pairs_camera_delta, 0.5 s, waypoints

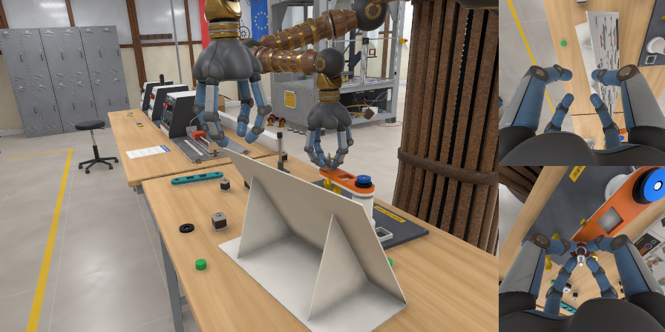R 237 -14 1018, 6 95 31, -92 17 -34, 33, tips 0 -27 175, 26 -1 175, 1 25 174, -27 0 175. L -35 -66 693, 6 94 33, 44 -32 84, 57, tips 0 39 179, 39 0 179, 0 -38 179, -39 0 179. Base. Camera 491, -6 -94 -33

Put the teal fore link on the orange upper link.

R: position x=-27 y=-34 z=-6 rotation rx=-0.5 ry=-7.3 rz=-2.5 grip=+62 thumb thumb_x=+0 thumb_y=-30 thumb_z=+4 index index_x=+32 index_y=+1 index_z=+4 middle middle_x=-1 middle_y=+32 middle_z=+4 ring ring_x=-31 ring_y=+0 ring_z=+4 | L: position x=+0 y=+0 z=+0 rotation rx=+0.0 ry=-0.2 rz=+0.1 grip=+1 thumb thumb_x=+0 thumb_y=+0 thumb_z=+0 index index_x=+0 index_y=+0 index_z=+0 middle middle_x=+0 middle_y=+0 middle_z=+0 ring ring_x=+0 ring_y=+0 ring_z=+0 | base forward=+0 left=+1 turn_left=+0.0
